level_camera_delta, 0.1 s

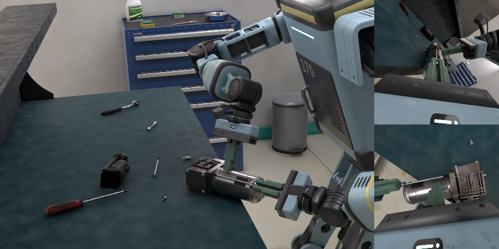R 79 612 1330, -27 90 -34, -81 -2 58, 0. L 152 629 1240, -80 -1 60, 48 -62 63, 7. Base. Camera 697, -2 34 94, 100 5 0

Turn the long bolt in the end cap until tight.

R500510500501500499500 L501501500473500519494 B500500500
